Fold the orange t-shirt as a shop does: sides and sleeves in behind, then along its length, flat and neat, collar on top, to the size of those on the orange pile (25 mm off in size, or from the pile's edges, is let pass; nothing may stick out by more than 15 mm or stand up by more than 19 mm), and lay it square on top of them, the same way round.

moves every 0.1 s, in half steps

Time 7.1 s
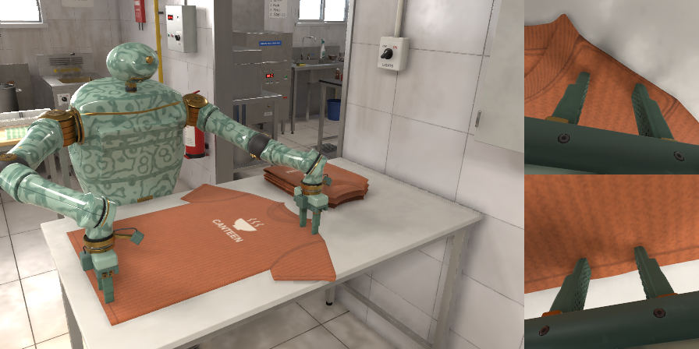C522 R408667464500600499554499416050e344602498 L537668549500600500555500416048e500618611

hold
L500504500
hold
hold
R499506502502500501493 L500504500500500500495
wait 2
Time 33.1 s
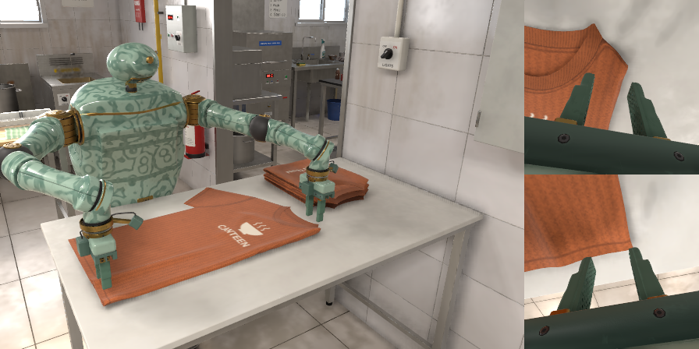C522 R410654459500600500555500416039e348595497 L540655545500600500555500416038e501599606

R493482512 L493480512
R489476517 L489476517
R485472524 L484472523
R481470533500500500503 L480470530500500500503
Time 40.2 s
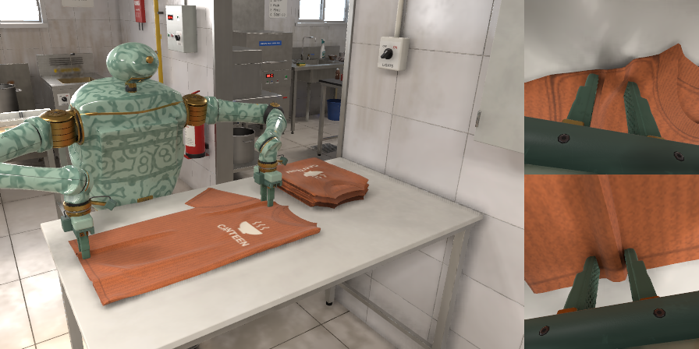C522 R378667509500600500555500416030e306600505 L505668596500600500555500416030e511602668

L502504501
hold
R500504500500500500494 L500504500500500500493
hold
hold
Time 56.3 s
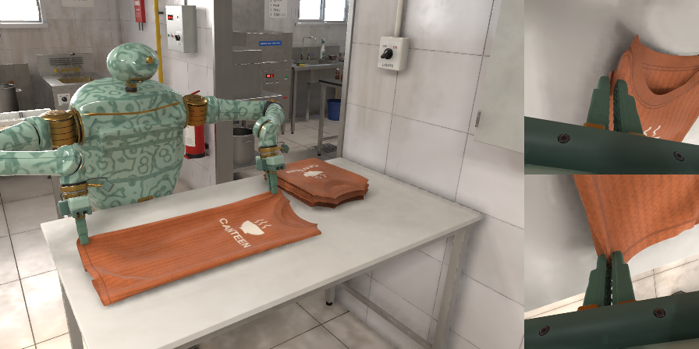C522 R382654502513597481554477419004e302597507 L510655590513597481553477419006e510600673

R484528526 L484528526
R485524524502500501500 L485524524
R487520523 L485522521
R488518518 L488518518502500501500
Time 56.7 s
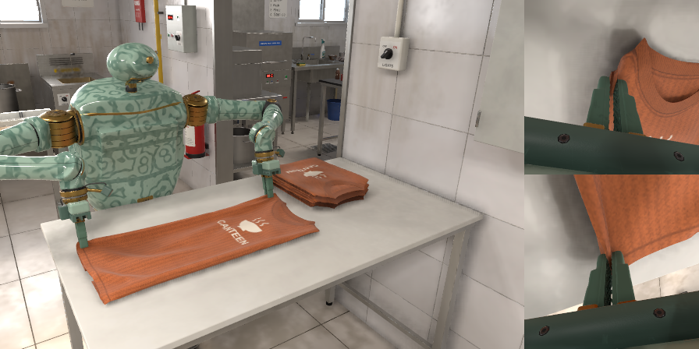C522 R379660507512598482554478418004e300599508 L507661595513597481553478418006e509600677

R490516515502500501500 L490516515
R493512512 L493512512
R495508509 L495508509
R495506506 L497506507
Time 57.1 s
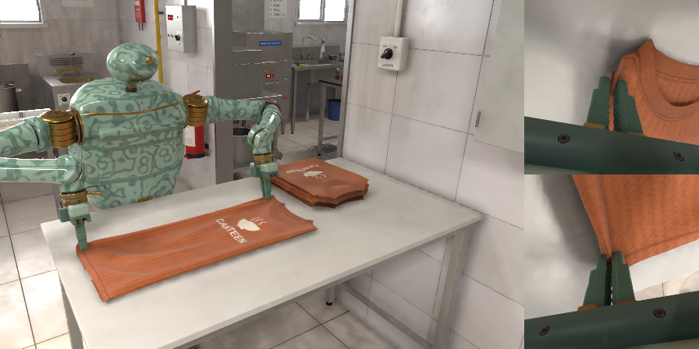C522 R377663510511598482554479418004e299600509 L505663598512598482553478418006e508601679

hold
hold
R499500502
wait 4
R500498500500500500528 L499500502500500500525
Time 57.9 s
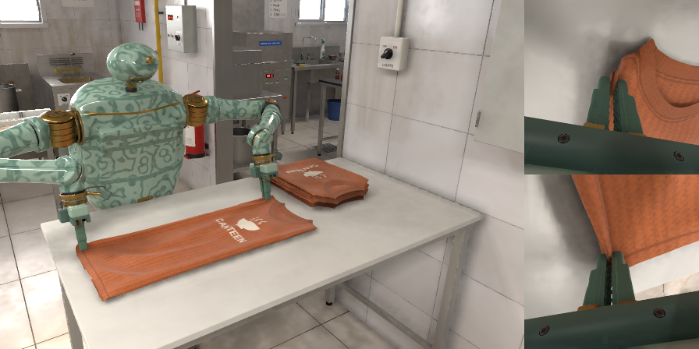C522 R377663510511598482554479418004e299600509 L505664598512598482553478418006e508601680

hold
hold
hold
R499496502 L500496500
R497490503 L499490502
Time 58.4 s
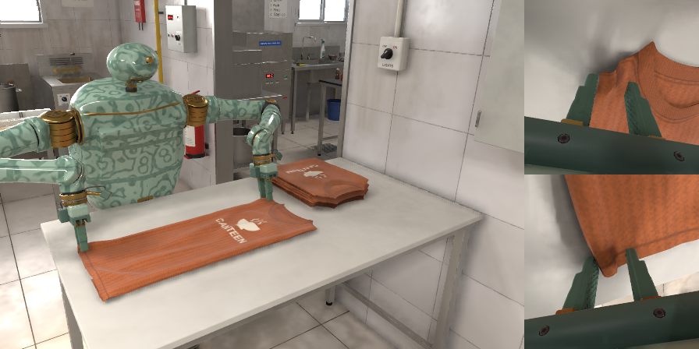C522 R377663510511598482554479418032e299600509 L505664598512598482553479418031e508601680

R497482503500500500504 L497482503500500500504
R497474503 L496472505
R497466503500500500503 L497464503500500500504
R497458503 L497458503
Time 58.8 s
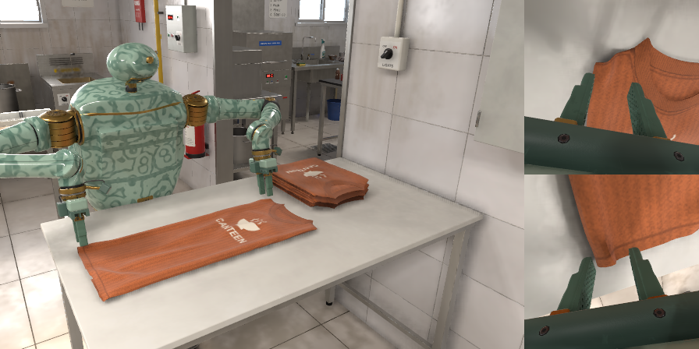C522 R376658511512598482554479418039e298598509 L505659599512598482553478418038e508599681

R499452502500500500504 L499454502500500500505
R500452500 L500452500
R501462498 L501462498
L501482498
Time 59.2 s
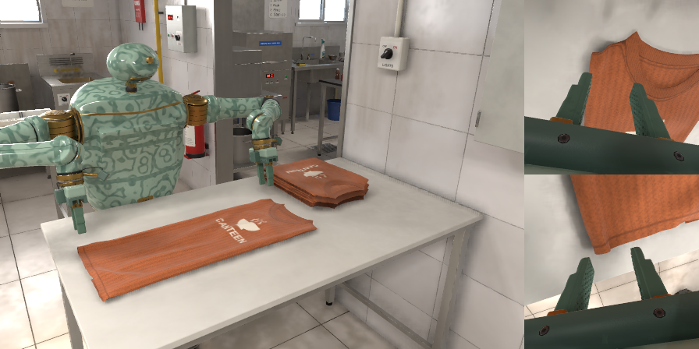C522 R376649511512598482554479418043e298595510 L505649599512598482553478418043e508597681

R500496500 L500496500
hold
hold
R501496498500502500500 L498496499499498502500
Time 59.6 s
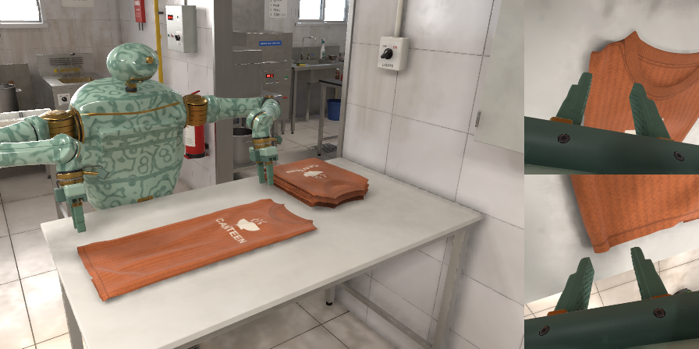C522 R376648511511598482554479418043e298595509 L505649599512598482554479418043e508597681

R507492495500506500500 L497492495499494502500
R511488493502508501500 L494488492499492502500
R515486491503510500503 L490484490500490503500
R520482488503514500500 L487482487500486503500
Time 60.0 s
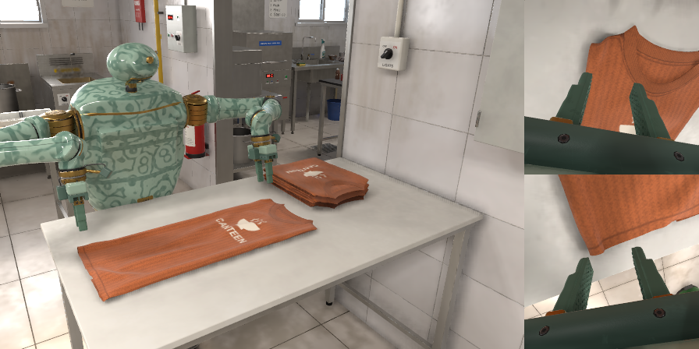C522 R379646509510598483548480415046e301595508 L503646597512598482559479422043e509597679

R526482487502518501500e536486481 L483482483500484503503
R534480489502520501500 L476480478497480503500
R540480489504522501500 L473480473499478504500
R547480489504524501500 L470480470499476504500
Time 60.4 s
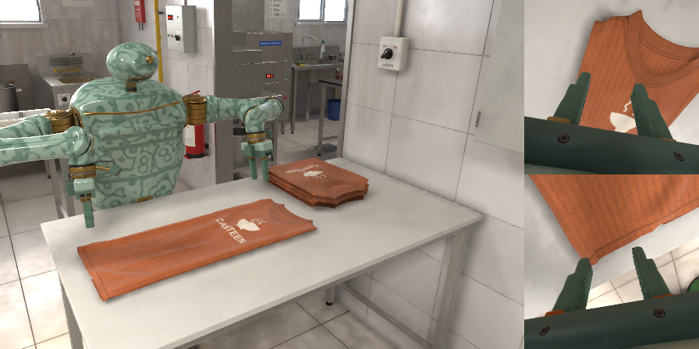C522 R387642507506599484535483408046e310592503 L498642592512598484571480432046e511596672

R556482489504528501503 L465482464498472506503
R560484492504530501500 L461482463498470506500
R563486495504532501500 L459484462498470506500e509480435
R567488497504532501500 L456488459498470506500
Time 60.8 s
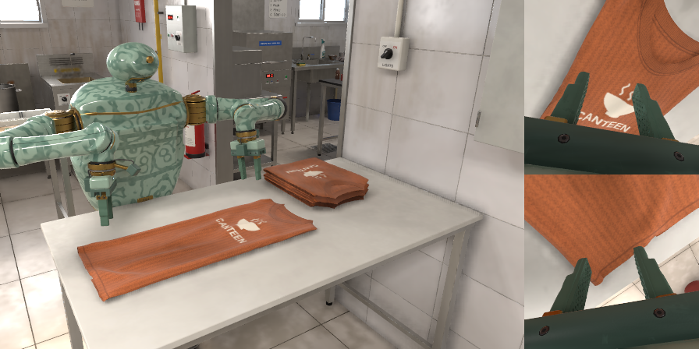C522 R400639505502599487514487402049e325591499 L490639584512598485584482449049e514594660

R567490497504532501504 L457490458498468506503
R567492500504532501500 L457492458498468506500
R567494500504532501500 L458494460498468506500
R568496501504532501500 L456496459497468507500
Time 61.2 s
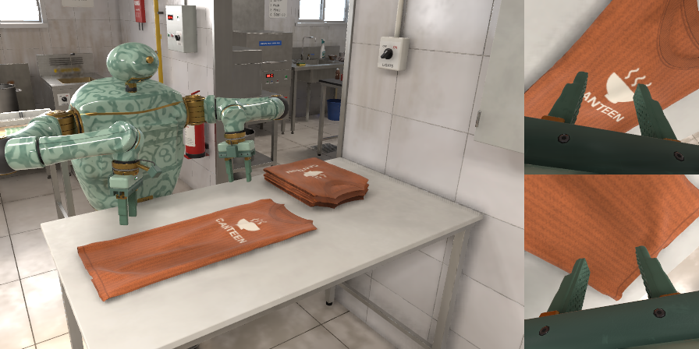C522 R414637505497600491490491401053e342590497 L481638575511598486594485470052e514590645

R566498505504530501503 L456496459497470507504
R567500506504530501500 L456498459498470506500
R566500507504532501500 L456500459498470506500
R566504507504532501500 L456504459496468505500
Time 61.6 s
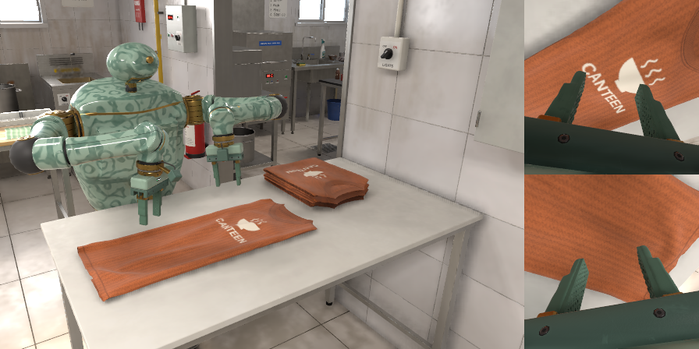C522 R428637506494600496468494406056e358590499 L472638566510599487599489493056e512586632

R566506510504532501504 L456506459496468505503
R565508512506532499500 L456508459498470506500
R567508513506530499500 L458508460497470507500
R565512515504530501500 L458510460497468507500
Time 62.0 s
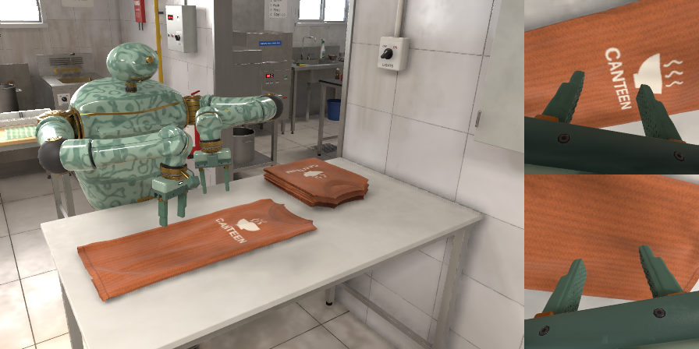C522 R442639509492600502447497415060e372592504 L463640557509599488598493516059e507584619

R564514516504532501503 L459514462498470506503
R560518518504530501500 L461516463496472505500
R557520518504528501500 L462518464496472505500
R552520519503526500500 L466520469498474506500
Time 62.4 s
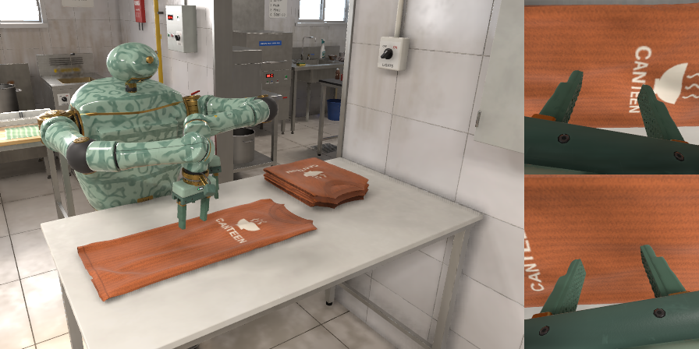C522 R455643513491599507430499429063e386594512 L455644549509599488593496537062e502583609

R545520518503524500500 L470520473498476506503e479516465
R535520518503522500500 L475518477497480503500
R529520516503518500503 L480518481497482503500
R521516515501514498500 L483516486497486503500
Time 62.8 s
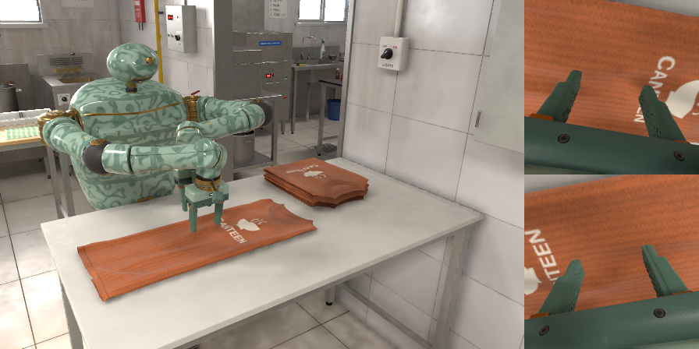C522 R462648516492599511420500440066e394597518 L451648544508599488586499550065e498586602

R517514514500512500500 L488514490499488502500
R512510510500510500500 L491510492499492502500
R508508506500506500500 L494506495499494502500
R503504505 L497504497
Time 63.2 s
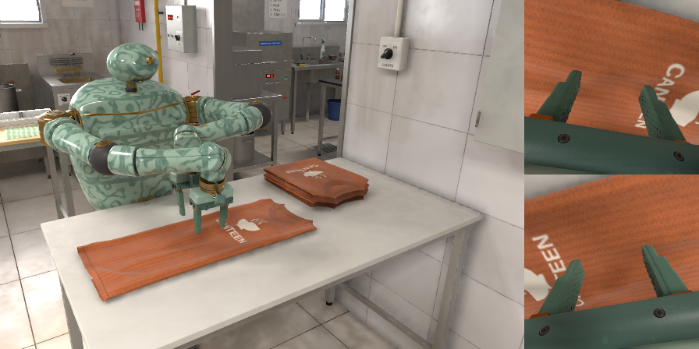C522 R465650518493599511416500445066e396599521 L449650542507599488583500555065e496587600

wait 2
L499498502
hold
R499504502 L499504502
R499510502 L499512502
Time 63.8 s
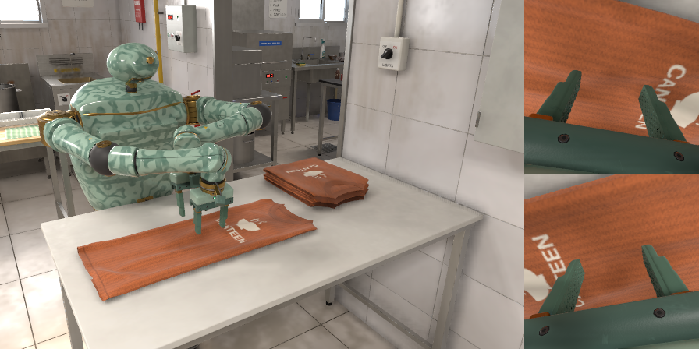C522 R465651518493599511417500445066e397599521 L449651543507599488583500555065e496587600

R500522500 L499522502
R500528500502500501500 L497528500
R500532503 L497532500
R500532503 L496534502
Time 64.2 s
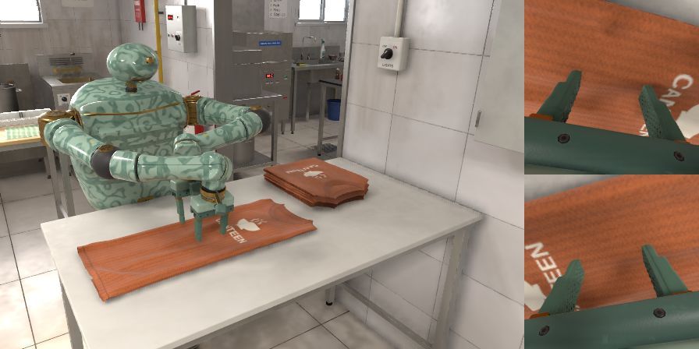C522 R465657518492599512416500445066e397602522 L448657543507599488584500555065e496591599

R500532503 L499534502
R502530501 L499532502
R502524501 L499524502
R499516502 L496516502
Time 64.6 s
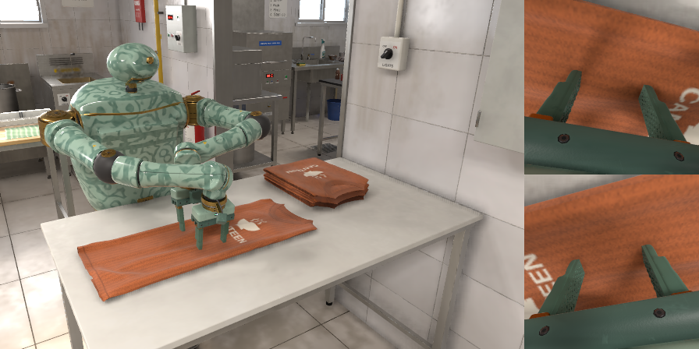C522 R465663519492599512416500445066e398606523 L448663543507599488584500555065e496596599

L499506502501500498500
hold
R500498500 L500498500500500500500
hold
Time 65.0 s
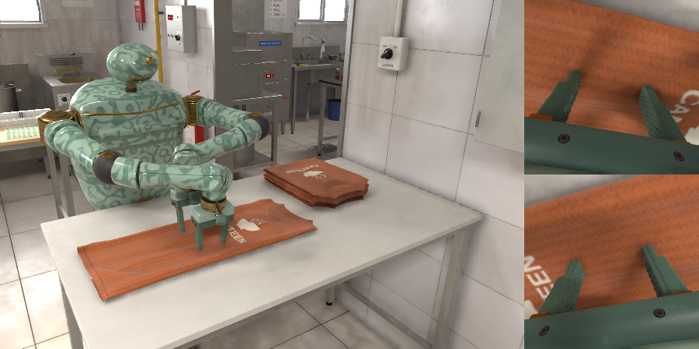C522 R465664519492599512416500445066e397607523 L448664543508599489584500555065e496596599

hold
R499502502 L499502502
R499506502 L500504500
R499508502 L500506500
R499506502 L500506500
